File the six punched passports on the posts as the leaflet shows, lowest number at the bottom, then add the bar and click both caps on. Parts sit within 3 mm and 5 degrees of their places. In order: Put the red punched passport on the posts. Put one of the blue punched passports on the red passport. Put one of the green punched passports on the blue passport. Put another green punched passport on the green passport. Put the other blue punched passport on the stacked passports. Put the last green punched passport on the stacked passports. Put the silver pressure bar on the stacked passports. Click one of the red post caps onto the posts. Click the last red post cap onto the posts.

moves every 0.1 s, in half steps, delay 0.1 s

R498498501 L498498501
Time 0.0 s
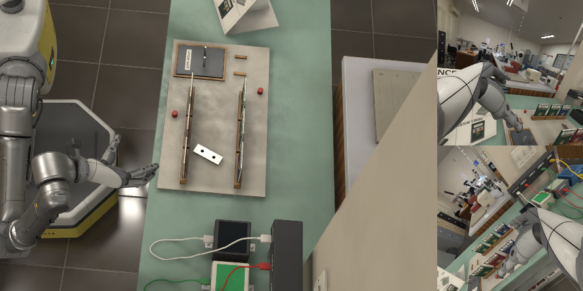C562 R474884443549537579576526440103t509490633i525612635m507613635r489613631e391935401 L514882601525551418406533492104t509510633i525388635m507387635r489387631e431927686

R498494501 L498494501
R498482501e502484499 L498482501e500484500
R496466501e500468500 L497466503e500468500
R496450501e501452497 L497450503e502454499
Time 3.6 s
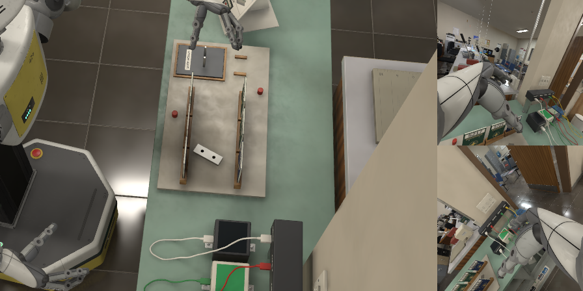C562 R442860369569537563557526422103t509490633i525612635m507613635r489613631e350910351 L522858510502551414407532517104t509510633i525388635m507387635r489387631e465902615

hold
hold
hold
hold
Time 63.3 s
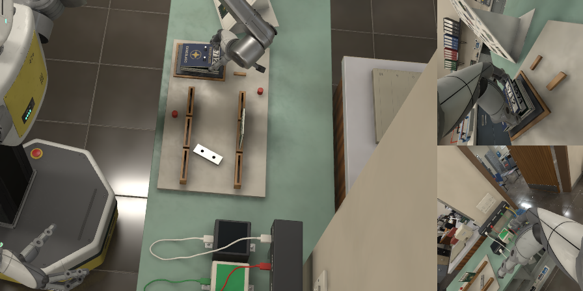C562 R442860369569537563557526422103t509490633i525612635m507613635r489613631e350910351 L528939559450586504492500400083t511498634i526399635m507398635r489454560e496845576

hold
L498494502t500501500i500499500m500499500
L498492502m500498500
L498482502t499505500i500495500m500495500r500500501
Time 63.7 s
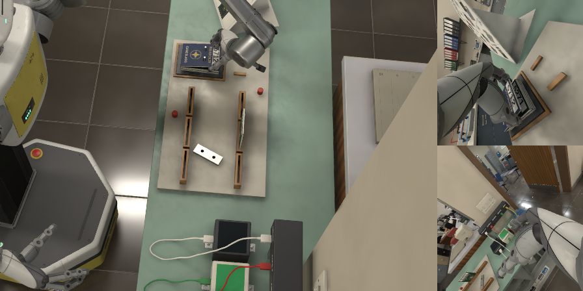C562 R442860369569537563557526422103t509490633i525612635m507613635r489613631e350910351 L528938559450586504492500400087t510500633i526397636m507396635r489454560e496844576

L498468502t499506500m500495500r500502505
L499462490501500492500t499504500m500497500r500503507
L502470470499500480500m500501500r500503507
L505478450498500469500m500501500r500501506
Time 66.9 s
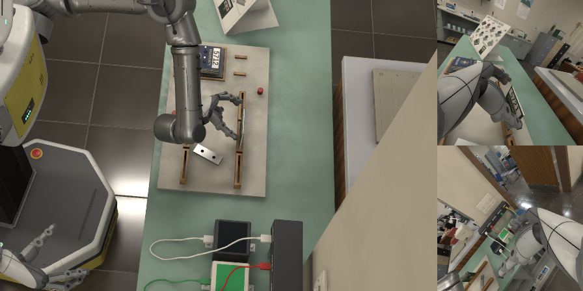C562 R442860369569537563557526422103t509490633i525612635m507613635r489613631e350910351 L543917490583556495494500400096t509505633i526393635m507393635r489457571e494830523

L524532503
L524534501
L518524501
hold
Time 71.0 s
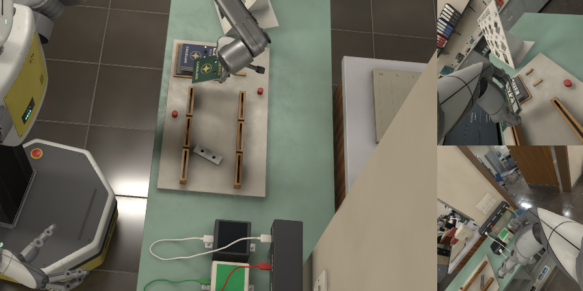C562 R442860369569537563557526422103t509490633i525612635m507613635r489613631e350910351 L534921540477597502494501400083t511498634i526400636m507398636r489453561e494832571

L487528563503500537500t499486500
L485528562503500537500t499486500
L485528559503500537500t499486500
L487526559501500535500t499486500
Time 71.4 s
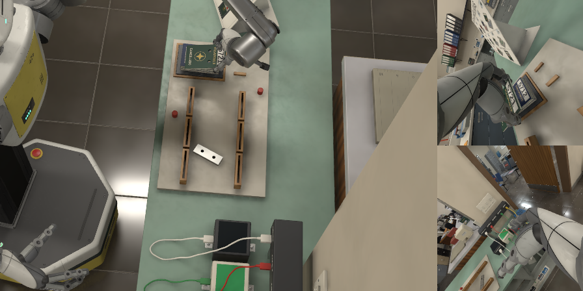C562 R442860369569537563557526422103t509490633i525612635m507613635r489613631e350910351 L530927553450586503494500400083t511498634i526400636m507398636r489453561e496838574

L489528549502500529500t499486500
L491532533501500518500t499486500
L496526516501502508500t499486500
L497514506t499486501
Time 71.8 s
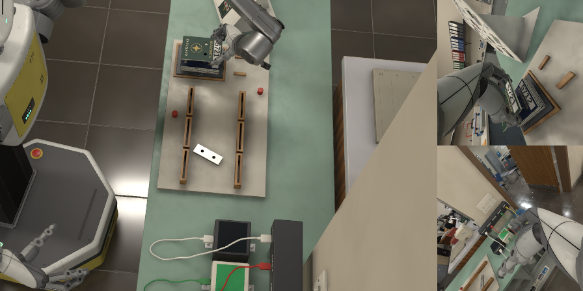C562 R442860370569537563557526422103t509490633i525612635m507613635r489613631e350910351 L528932559440580504494500400083t511498634i526400636m507398636r489453561e497845574

Lt499486501
Lt499486500
L498498502500500500500t499486500
L497500504t499486500
L498506502t498486500
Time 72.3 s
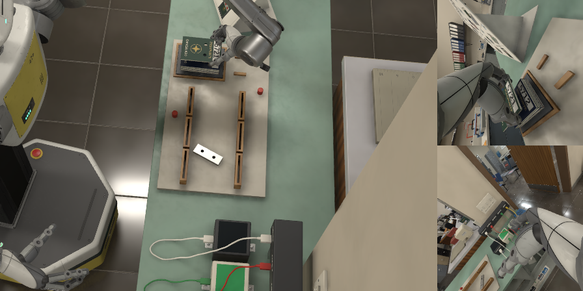C562 R442860369569537563557526422103t509490633i525612635m507613635r489613631e350910351 L528933559440580504493500400083t511498634i526400636m507398636r489453561e497845574

L498512502t498486500
L498518502t498486500
L497518504499500496500t498486500
L498512502498500488500t498486500
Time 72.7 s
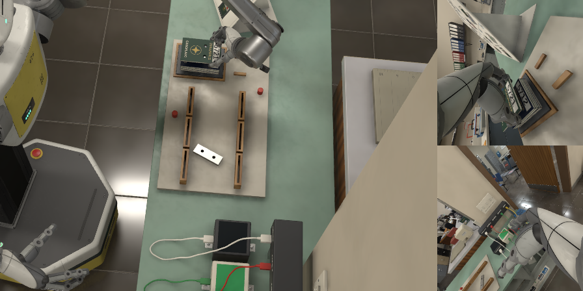C562 R442860369569537563557526422103t509490633i525612635m507613635r489613631e350910351 L528936559440580504493500400083t511498634i526400636m507398636r489453561e498847574

L496504501498500484500t498486500
L496502501498500484500t498486500
L496502501498500488500t498486500
Lt498486500
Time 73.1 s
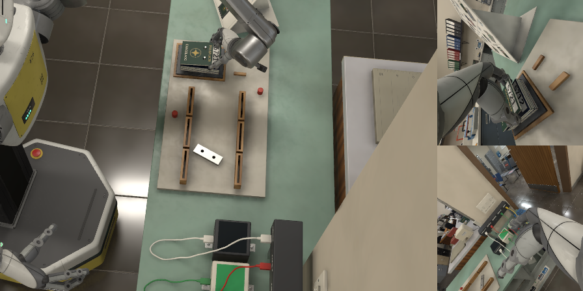C562 R442860369569537563557526422103t509490633i525612635m507613635r489613631e350910351 L528937559448586504493500400083t511498634i526400636m507398636r489453561e496845577

Lt498486500
Lt498486500
Lt498486500
L498498502t499493500i500503500m500503500
L497496504t500500501i500501500m500501500
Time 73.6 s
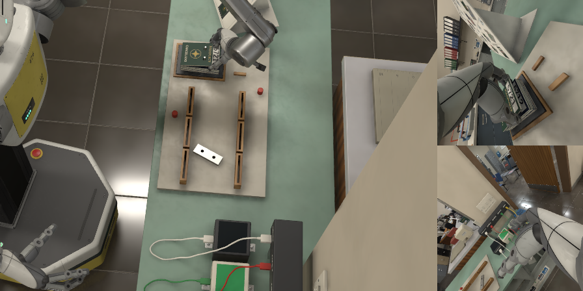C562 R442860369569537563557526422103t509490633i525612635m507613635r489613631e350910351 L528937559450586503493500400083t511498634i526400636m507398636r489453561e496845577

L497494504t500501500i500499500m500499500
hold
L498494502t500500499i500498500m500498500
L500492502
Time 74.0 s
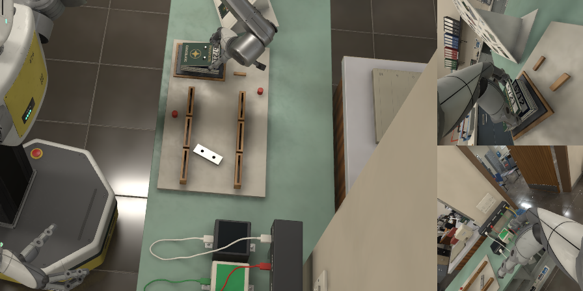C562 R442860369569537563557526422103t509490633i525612635m507613635r489613631e350910351 L528937559450586503493500400086t510500634i526399636m507397636r489453561e496844578

L500482502t499505500i500495500m500495500
L498468502t499506501i500494500r500502505
L498456502t499504501i500496500m500497500r500503507
L498452502r500503507
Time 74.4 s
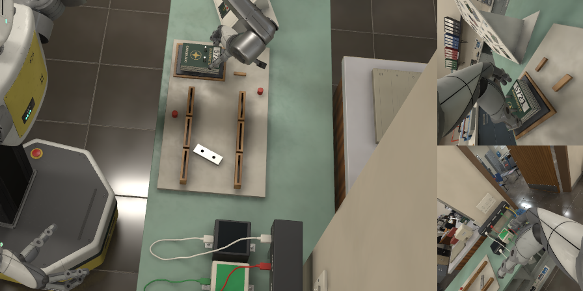C562 R442860369569537563557526422103t509490633i525612635m507613635r489613631e350910351 L528931559450586503493499400098t509506634i526392635m507392636r489455565e495841579

L498462502t500499500r500501506
L498480502
hold
Lr500500501
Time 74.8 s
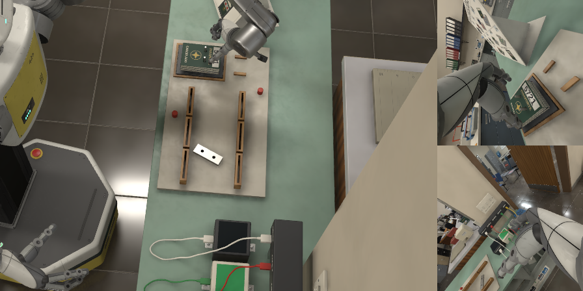C562 R442860369569537563557526422103t509490633i525612635m507613635r489613631e350910351 L528926559450586503493499400096t509505634i526392635m507392636r489456571e494838579

hold
L497500490500502498500t500497500i500503500m500503500
L496504469499504494500t501494500i500507500m500506500
L494508443497508490500t501491500i500509500m500509500e511496465
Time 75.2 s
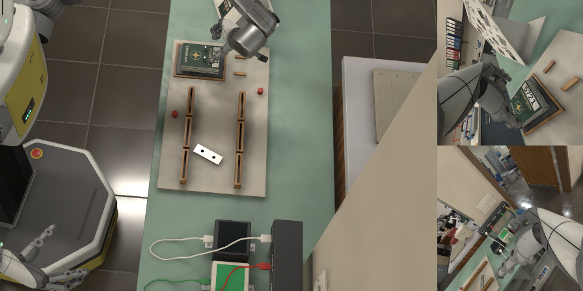C562 R442860370569537563557526422103t509490633i525612635m507613635r489613631e350910351 L528927557451587504492499400090t510502634i526396636m507395636r489457571e494838578

L493510420496512485500t502490500i500510500m500510500e513494455
L492512404494514483500t502490500i500510500m500511500e514496447
L491514398494516483500t502490500i500511500m500511500
L491514398495516481500t502490500i500511500m500511500
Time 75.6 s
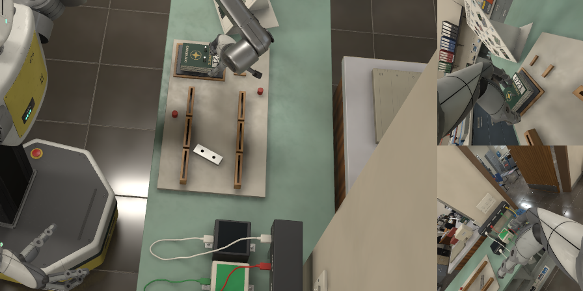C562 R442860369569537563557526422103t509490633i525612635m507613635r489613631e350910351 L527929541460592505484498401068t512491634i526408636m507407636r489457571e497837568

L491514398493516481500t502490500i500511500m500511500
L490514400493516481500t502490500i500505500m500506500
L490514400494514483500t500498500i500505500m500505500
L492514400495516481500t500498500i500503500m500504500
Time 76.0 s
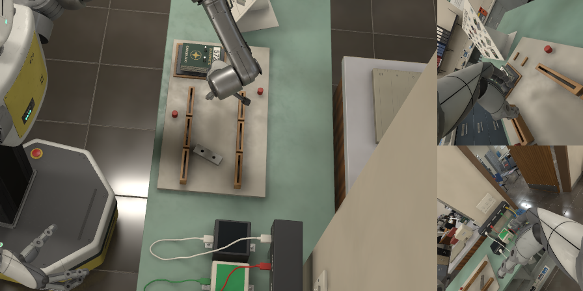C562 R442860369569537563557526422103t509490633i525612635m507613635r489613631e350910351 L526933519473596505472497404044t514479634i526419636m507418636r489457571e499838554

L492514400493516481500i500502500m500502500e504504420
L491514398493516481500t500494499i499503499m499503499r500500499
L490514400493516481500t500498500i500501500m500501500r500500501
L490514402493514481500t500498500i500502500m500502500r501500500
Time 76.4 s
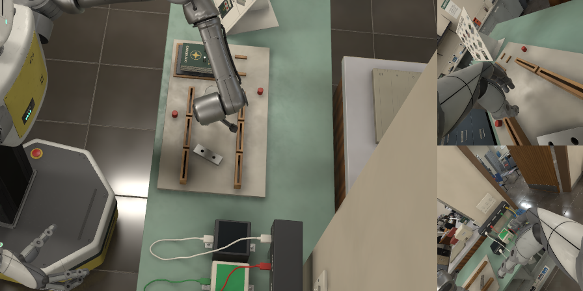C562 R442860369569537563557526422103t509490633i525612635m507613635r489613631e350910351 L525937495488599504460498409037t514476634i525423635m507423635r489457571e499839538

L493514406494514483500t500501500i500499500m500499500r500500501
L493512420494512485500
L494508443495510489500i500499500
L495502467497506492500
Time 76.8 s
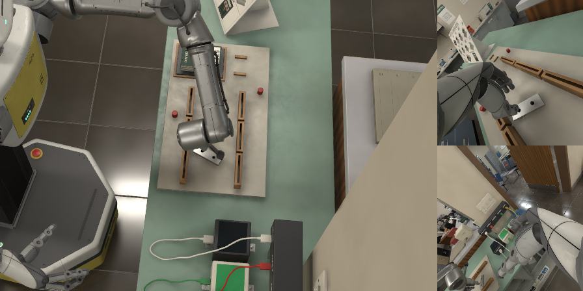C562 R442860369569537563557526422103t509490633i525612635m507613635r489613631e350910351 L524939479497600501453500412039t514477634i525422635m507422635r489457572e497842525

hold
L498498500
hold
hold
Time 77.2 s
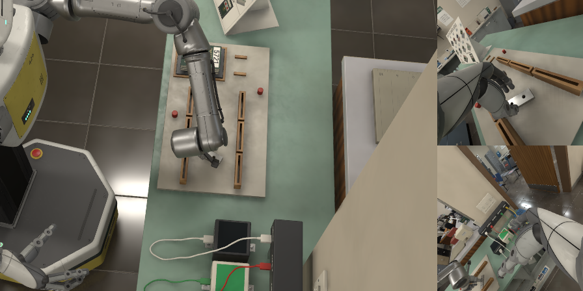C562 R442860369569537563557526422103t509490633i525612635m507613635r489613631e350910351 L524939476500600501451501413039t514477634i526422635m507422635r489457572e497842523

L500516502498500500500
L499532504
L497538504
L497530504
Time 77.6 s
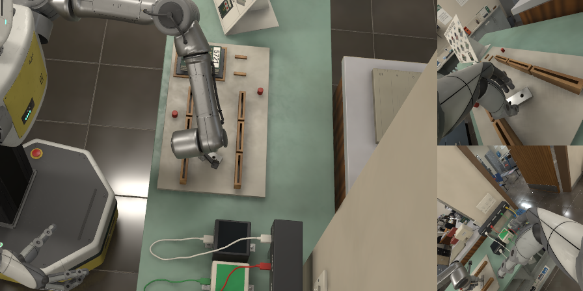C562 R442860369569537563557526422103t509490633i525612635m507613635r489613631e350910351 L524944476500600500451500413039t514477634i526422635m507422635r489457572e498845522

L498516502
hold
L498502502
hold
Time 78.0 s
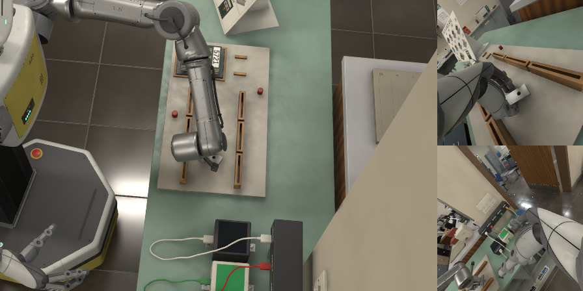C562 R442860369569537563557526422103t509490633i525612635m507613635r489613631e350910351 L524947476500600500451500413039t514477634i526422635m507422635r489457572e498847522

Li500501500m500501500
Lt501496500i500505500m500504500
hold
Lm500505500
L498502502498502502500t500497501i500506500m500504501
Lt500502500m500504500
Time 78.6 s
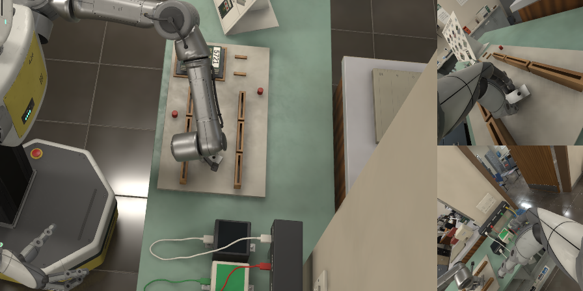C562 R442860369569537563557526422103t509490633i525612635m507613635r489613631e350910351 L524947476501600500451500413033t515474634i526423636m507426635r489457572e498847522

Li500507500m500505500
Lt500502500i500508499m500506500
Li500509499
L496504497i500509499m500500499
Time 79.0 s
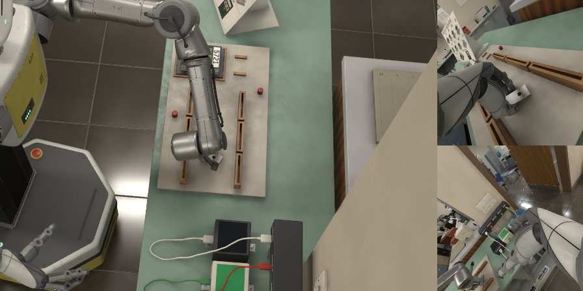C562 R442860370569537563557526422103t509490633i525612635m507613635r489613631e350910351 L525946477500600500451500413031t514476634i526426636m507432636r489457572e498846522

Li499508499m500499499
Lt500498500i499501500m500502500
Lt501492499i499504499m500505499r500500499
Lt501487498i499507498m500507498r500500497
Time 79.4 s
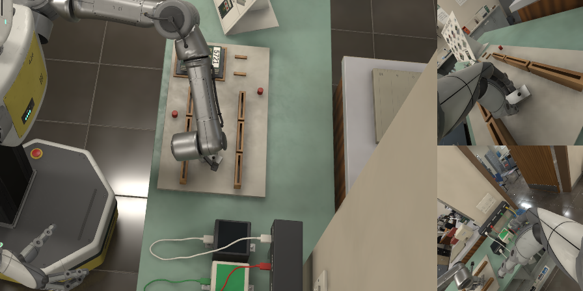C562 R442860369569537563557526422103t509490633i525612635m507613635r489613631e350910351 L525946476500600500451500413028t514475634i526431636m507432636r489457572e498846522

L496500499t501484496i499509497m500508497
L496488499t501485497i499510497r500500497
L497470506500502502500t501484496i499510497m499510496r500500497
L498446530500514500500t501484496r500500497
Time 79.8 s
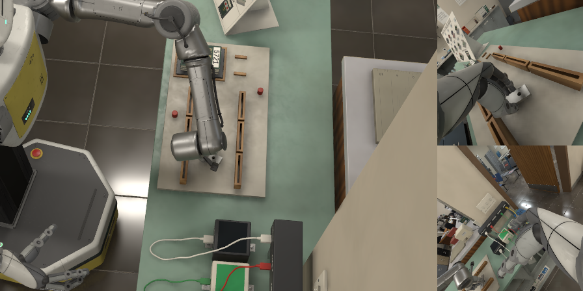C562 R442860369569537563557526422103t509490633i525612635m507613635r489613631e350910351 L524944476500600500450500413025t515474634i526433635m507433635r489457568e498845523

L496434558500528500500t501484496m499509497r500500497
L494436582500536500500t501484496r500499497
L494448594500538500500t501483496i498508498r500499497e490430596
L494462600500538500500t501483496r500499497
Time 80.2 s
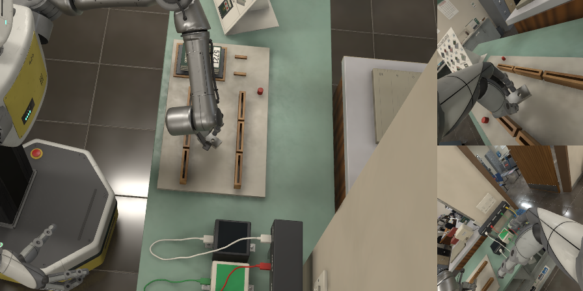C562 R442860370569537563557526422103t509490633i525612635m507613635r489613631e350910351 L524931493500600499429500430025t514474634i526433636m506433636r489456563e497830540

L493472604500538502500t501483496r500499497
L494478608502538502500t501483496
L494482610502538500500t501483496r500499499
L492484610502536500500t501483496r500499499
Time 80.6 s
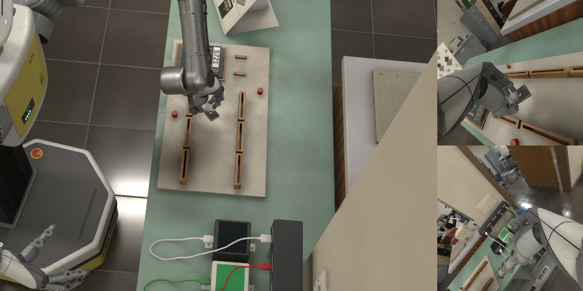C562 R442860369569537563557526422103t509490633i525612635m507613635r489613631e350910351 L523928512499600500414499449025t514474634i525433636m506433636r489455561e492821565

L492482612500536500500t501483496e447476628
L494482612500538500500t501483496e436482632
L492482610500538500500t501483496
L492486610500538500500t501483496e414518645
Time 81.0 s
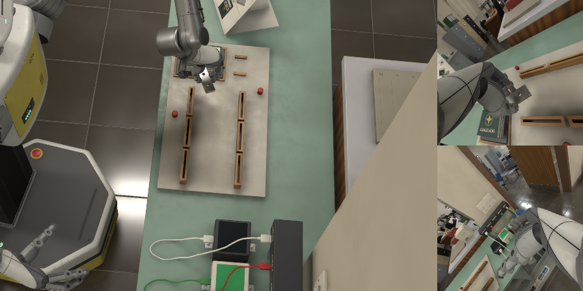C562 R442860369569537563557526422103t509490633i525612635m507613635r489613631e350910351 L522924534499600500403499474025t514474634i525433636m506433636r489454560e479818592

L494492610500538500500t501483496e402542649
L495508606500536500500t501483496e402550629
L494520594500534500500t500483496e413548599
L497530566500524500500t500483496e444542563
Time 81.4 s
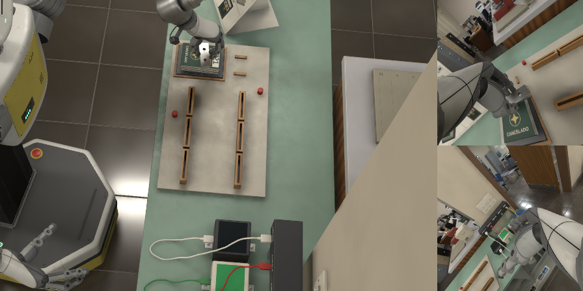C562 R442860370569537563557526422103t509490633i525612635m507613635r489613631e350910351 L521926558499600500400499502025t514474634i525433636m506433636r489454560e460827619

L497530536500514500500t500483496
L498520514t500483496
L499506504t500483496
Lt500483496
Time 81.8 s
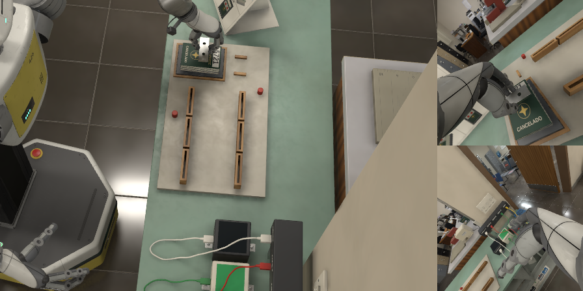C562 R442860369569537563557526422103t509490633i525612635m507613635r489613631e350910351 L521930560499600500400499507025t514474634i525433636m506433636r489454560e456830623

Lt500483496
Lt500483496
L502498498500502498500t500483496
L505498495500504498500t500483496
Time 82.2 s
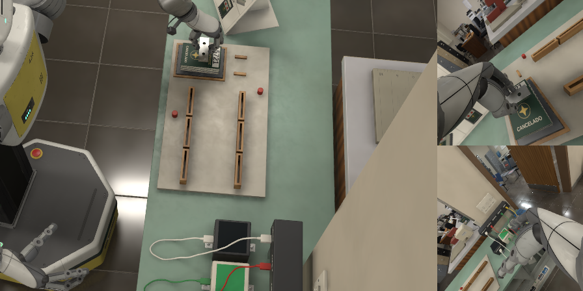C562 R442860370569537563557526422103t509490633i525612635m507613635r489613631e350910351 L521930560500600500400500507025t514474634i525433636m506433636r489454560e456830623

L503500496t500483496
L500504500500502500500t500483496m500509496
L498510502t500483496
L498516500t500484496
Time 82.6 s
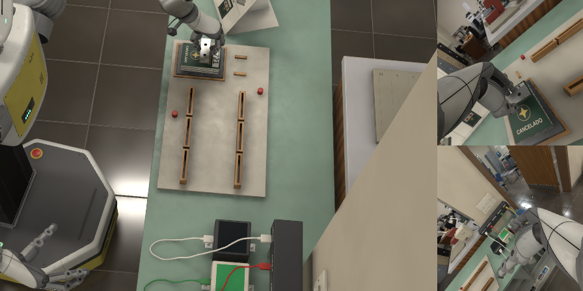C562 R442860370569537563557526422103t509490633i525612635m507613635r489613631e350910351 L521931560500600501400500509025t514474634i525433636m507433636r489454560e458831622

L498520500t499483496
L498522500t499483496
L498516502t499483496
L498510502t499483496
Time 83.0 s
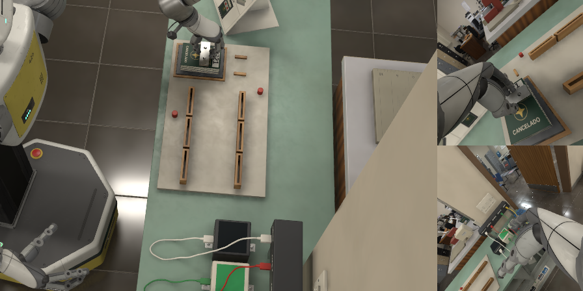C562 R442860370569537563557526422103t509490633i525612635m507613635r489613631e350910351 L522936560500600501400500509025t514474634i525433636m507433635r489454560e460832621

Lt499483496
Lt499483496
Lt499483496
Lt499483496
Lt499487497i500506498m500506497
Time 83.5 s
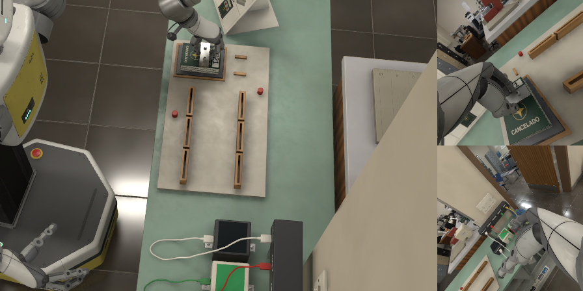C562 R442860370569537563557526422103t509490633i525612635m507613635r489613631e350910351 L522936560500600501400500509025t514474634i525433636m507433635r489454560e460833621

L498496502t500496499i500502499m500502499
L498494500t500501500i500499500m500499500
hold
L498496500t500501500i499499500m500499500
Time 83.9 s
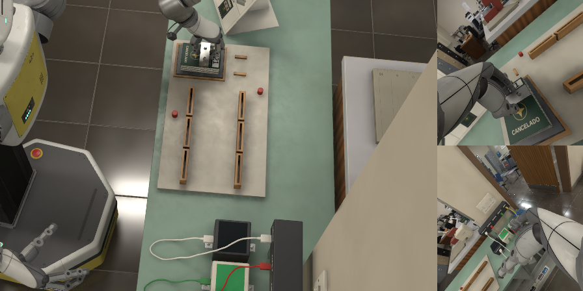C562 R442860370569537563557526422103t509490633i525612635m507613635r489613631e350910351 L522936560500600501400500509028t514476634i526431636m507432636r489454560e460832621

L498494502
L498488502t500503500i500497500m500497500
L498474502t499505500i500492500m500492500r500501504
L500462500500498500500t500503500i500492500m500491500r500501506
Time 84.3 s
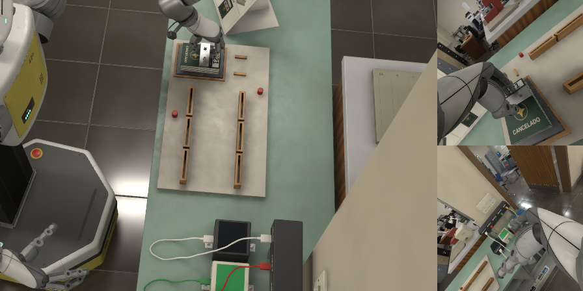C562 R442860370569537563557526422103t509490633i525612635m507613635r489613631e350910351 L521932560500600501400500508037t514479634i525426636m507426636r489455562e459832622

L509460493500486500500t500500499i500494500r500501506
L522468487500472500500t500498500r500501506
L531478482500462500500t500497500r500501505e546484458
L533488481500460500500r500501504
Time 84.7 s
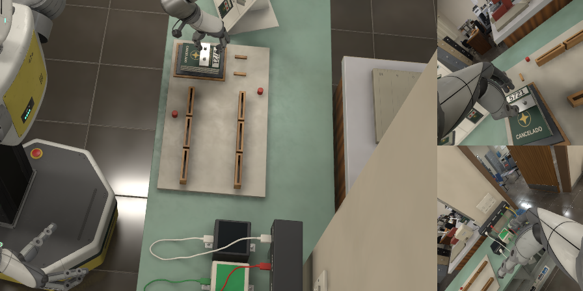C562 R442860370569537562557526422103t509490633i525612635m507613635r489613631e350910351 L526927557500600500401500488039t514478634i525422636m507422636r489456570e462829618

L535496479502460500500
L537502479502460500500
L538508477500460498500
L538512477500462498500
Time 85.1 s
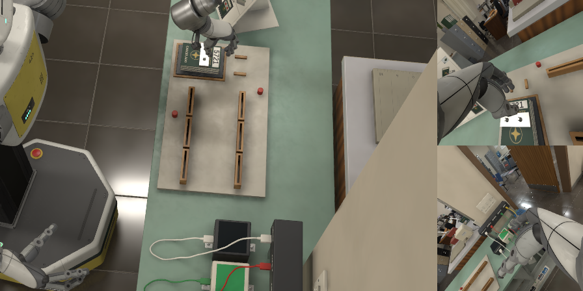C562 R442860370569537563557526422103t509490633i525612635m507613635r489613631e350910351 L534928552500600500408500460038t514477634i525422636m507422636r489456571e474829607

L538512477500462498500
L539510479500460500500
L539512479500460500500
L540512477500462500500e546514432
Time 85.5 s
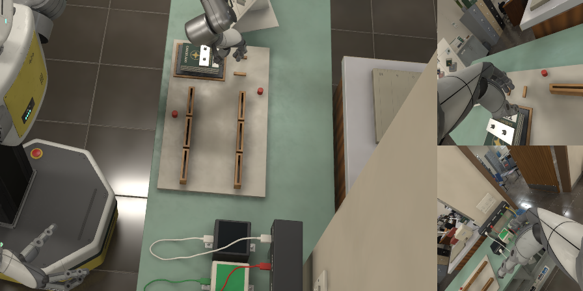C562 R442860369569537563557526422103t509490633i525612635m507613635r489613631e350910351 L542930548499600500421499439038t514477634i525422636m507422636r489456571e484832595

L538512477502462498500
L538510477500462498500
L537512479500460498500
L537512481500460500500
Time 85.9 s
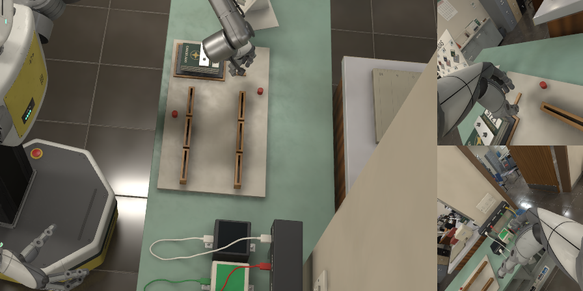C562 R442860369569537563557526422103t509490633i525612635m507613635r489613631e350910351 L550933543500600500441500419038t514477634i525422636m507422636r489456571e492836582

L537512479500462500500
L540512477500462498500
L539512479500462498500
L539512481500462498500
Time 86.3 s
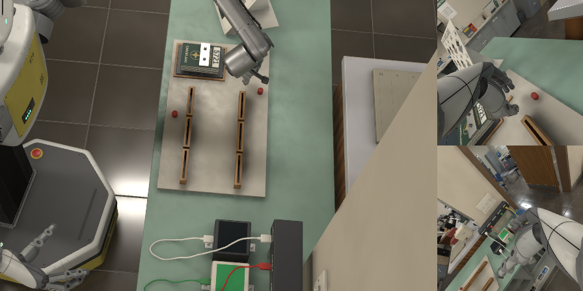C562 R442860369569537563557526422103t509490633i525612635m507613635r489613631e350910351 L558935538499600500466500406038t514477634i525422636m507422636r489456571e498843570

L537512481500462498500
L535510481500464500500
L526508486500472500500
L518506490500482498500
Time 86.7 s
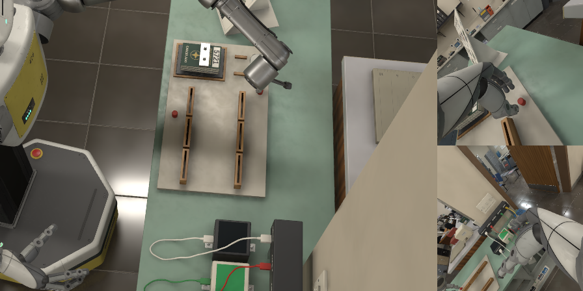C562 R442860369569537563557526422103t509490633i525612635m507613635r489613631e350910351 L565938534499600500490500400038t514477634i525422636m507422636r489456571e501852557

L507502497500490498500
hold
hold
hold
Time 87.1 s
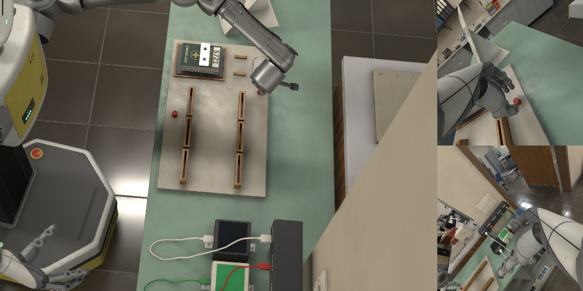C562 R442860369569537563557526422103t509490633i525612635m507613635r489613631e350910351 L566938533499600500495500400038t514477634i525422636m507422636r489456571e502853555

L496514501498502498500
L492530501
L492536503
L495530503
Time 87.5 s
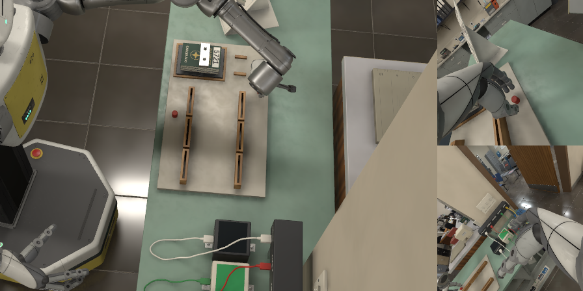C562 R442860369569537563557526422103t509490633i525612635m507613635r489613631e350910351 L566944533500600500494500400038t514477634i525422636m507422636r489456571e502856556

L498518502
L498506502
hold
hold
hold
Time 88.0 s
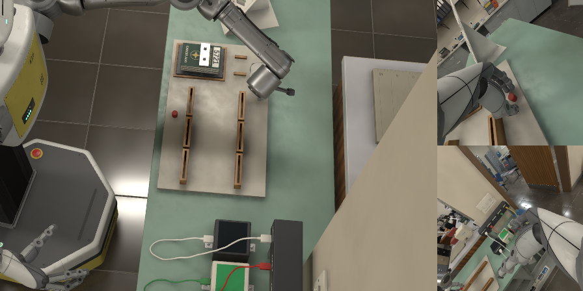C562 R442860369569537563557526422103t509490633i525612635m507613635r489613631e350910351 L566946533500600500494500400038t514477634i525422636m507422636r489456571e502857555

Lt500498500i500503500m500502500
Lt501495500i500506500m500506500
Li500506500
Lt501496500i500506500m500506500
Lt501496500i500506499m500506499
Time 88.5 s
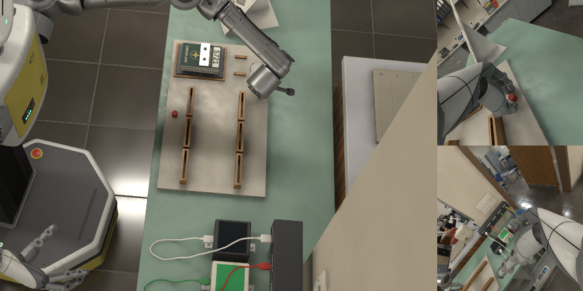C562 R442860369569537563557526422103t509490633i525612635m507613635r489613631e350910351 L566946533500600500494500400027t515472634i525429636m507428636r489456571e502857555

Li500506499m500506499
Lt501496500i500506500m500505500
Lt501496500m500504500
Li500504500m500504500
